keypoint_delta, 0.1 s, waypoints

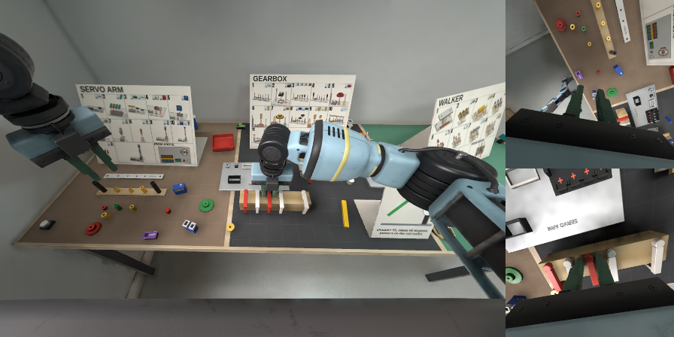R 53 466 300, 1 100 1, 100 -1 -3, 24. L -328 280 238, 1 100 0, 60 -1 80, 24. Base. Head 0 49. Camera 1306, 0 76 66, 100 0 0

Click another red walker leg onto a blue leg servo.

R501500500517499499483500500 L501501500501500505495500498 B500500500 E498500
